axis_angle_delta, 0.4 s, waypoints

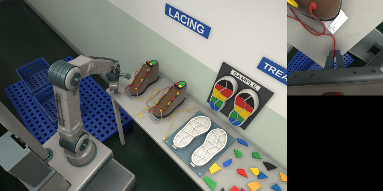R 445 71 29, 1 0 -100, -80 -60 0, 6. Camera -97 -545 1034, 49 36 -79, 59 -80 0

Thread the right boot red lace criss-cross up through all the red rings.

position: 1.8 0.2 -0.1; rotation: 0.00 0.00 1.00 34.1; gripper: 0.0
